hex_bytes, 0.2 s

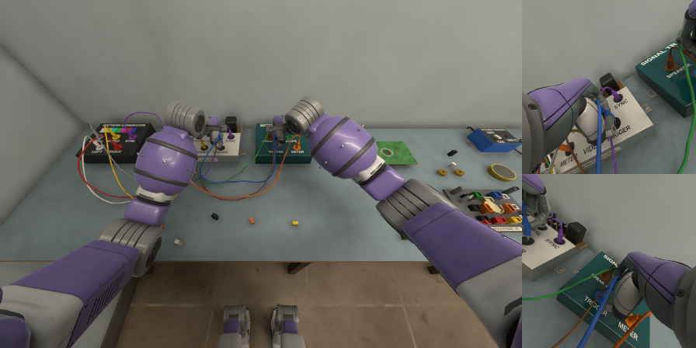R 56 446 456, -8 100 4, -15 -5 99, 1, tips 18 35 107, 18 57 108, 7 46 63, -10 43 55. L -146 446 452, 7 100 5, -1 6 -100, 1, tips 18 -36 106, 19 -58 108, 6 -46 62, -10 -43 55. Base. Head 0 55. Camera 1324, 0 82 57, 100 0 0

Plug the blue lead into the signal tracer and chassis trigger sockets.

800800800800800800FEB7FB7E88127F680D80F8008008008008008007268037FF800800800FFF7E886684C7F17A6842800800800800800800800800800800800
